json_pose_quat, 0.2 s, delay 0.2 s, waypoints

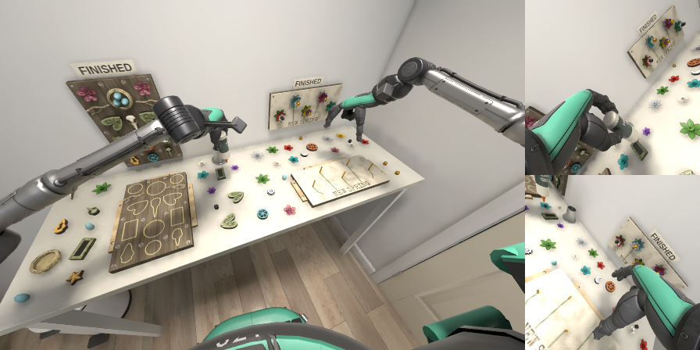R 559 -394 181, -1 1 -100, 86 50 0, 96, tips 15 -12 123, 24 105 124, 6 106 125, -10 40 67, -22 39 60. L 568 8 194, 33 -9 -94, -90 25 -34, 29, tips 15 -25 124, 24 -68 125, 6 -69 125, -10 -42 56, -22 -42 51. Base. Head -12 42. Camera 111 -17 497, 68 -15 -72, -21 -98 1
{"right": {"position": [0.559, -0.394, 0.181], "rotation": [0.005, -0.499, -0.867, -0.002], "gripper": 0.096, "thumb": [0.015, -0.012, 0.123], "index": [0.024, 0.105, 0.124], "middle": [0.006, 0.106, 0.125], "ring": [-0.010, 0.040, 0.067], "little": [-0.022, 0.039, 0.060]}, "left": {"position": [0.568, 0.008, 0.194], "rotation": [0.106, -0.595, 0.785, -0.138], "gripper": 0.029, "thumb": [0.015, -0.025, 0.124], "index": [0.024, -0.068, 0.125], "middle": [0.006, -0.069, 0.125], "ring": [-0.010, -0.042, 0.056], "little": [-0.022, -0.042, 0.051]}, "base": [0.000, 0.000, 0.000], "head": [-0.210, 0.735]}

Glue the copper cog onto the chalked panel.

{"right": {"position": [0.560, -0.393, 0.181], "rotation": [0.006, -0.498, -0.867, -0.003], "ring": [-0.010, 0.040, 0.066], "little": [-0.021, 0.039, 0.060]}, "left": {"position": [0.569, 0.008, 0.194], "rotation": [0.106, -0.595, 0.785, -0.137], "gripper": 0.014, "thumb": [0.016, -0.033, 0.122], "index": [0.023, -0.065, 0.124], "middle": [0.006, -0.064, 0.124], "ring": [-0.010, -0.042, 0.057], "little": [-0.021, -0.041, 0.052]}, "base": [0.005, -0.044, 0.070], "head": [-0.210, 0.734]}
